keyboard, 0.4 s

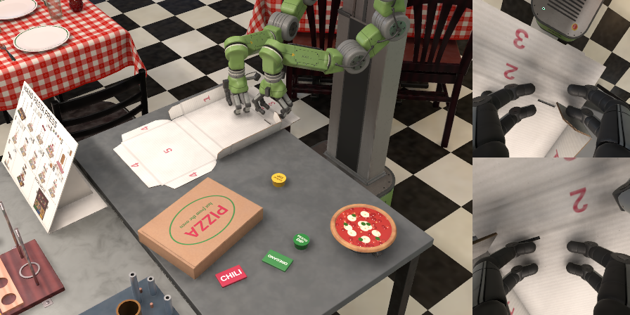R -33 1241 1804, -1 100 -1, 35 -1 -94, 43, tips 18 -29 131, 18 30 130, -18 30 131, -18 -29 131. L 95 1218 1732, 1 100 0, 87 -1 -50, 45, tips 18 30 131, 18 -31 131, -18 -30 131, -18 31 131. Base. Camera 1241, -2 63 77, 100 3 0

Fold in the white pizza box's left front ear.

R> z7 thumb 0 -2 0 ring 0 -3 -1 L> a40 f1 s42 q22 x1
